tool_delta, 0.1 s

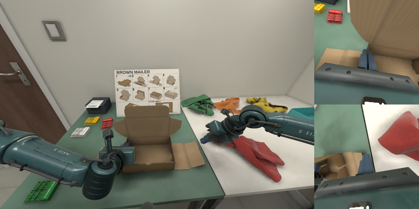R 210 385 316, -44 86 25, 90 44 8, 0. L -132 386 294, 0 54 84, 100 0 1, 2. Base. Camera 427, 0 52 85, 100 0 0

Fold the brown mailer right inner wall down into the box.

R497497514510509504500 L493500506500497501498 B500500500
